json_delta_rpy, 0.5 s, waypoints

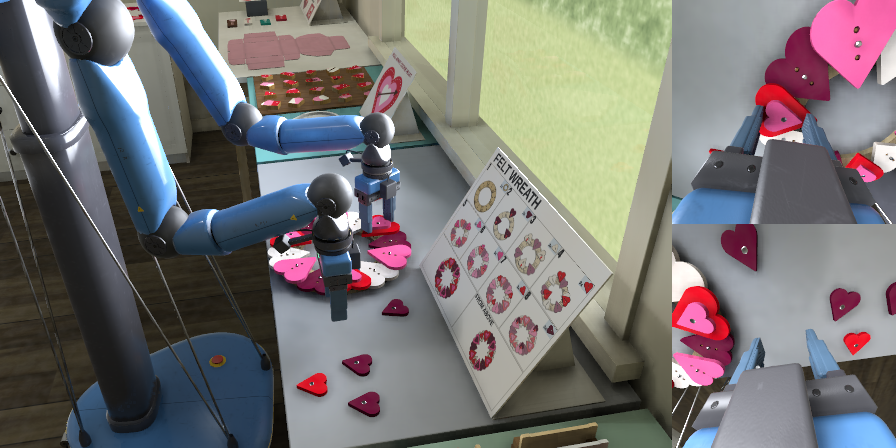R 419 -300 68, 0 0 -100, 10 -99 0, 61. L 535 17 39, 0 0 -100, -81 -58 0, 58. Base. Camera 392 -1194 795, 3 85 -53, 100 -7 -4

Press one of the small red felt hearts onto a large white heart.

{"right": {"position": {"x": -0.1, "y": 0.1, "z": 0.0}, "rotation": {"roll": 0.1, "pitch": 0.0, "yaw": 0.0}}, "left": {"position": {"x": -0.9, "y": 0.6, "z": 12.8}, "rotation": {"roll": 0.0, "pitch": 0.0, "yaw": 0.2}, "grip": 0.64}}
